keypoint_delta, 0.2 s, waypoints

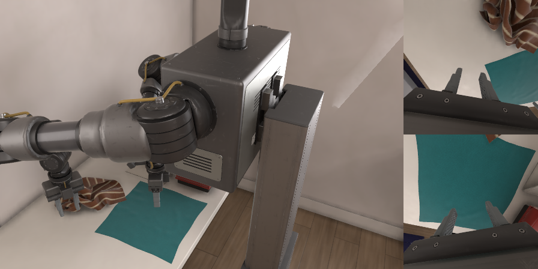R -137 887 960, 0 100 0, -5 0 100, 66. L -409 845 848, 2 100 -2, 83 0 56, 40. Base. Camera 977, 1 54 84, 100 -2 0

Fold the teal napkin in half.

R502499502496500521504500480 L505500499503500506499500495 B500500500
